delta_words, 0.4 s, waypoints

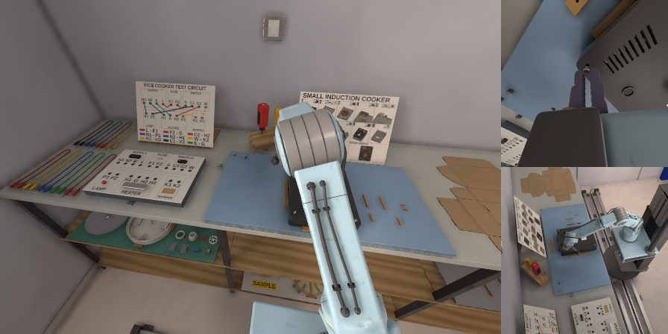R 176 505 610, 20 95 24, 78 0 -63, 8. Base. Camera 599, 0 67 74, 100 0 0

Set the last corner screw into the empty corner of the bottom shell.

R right 1 down 4 away 1 close 8 B500500500
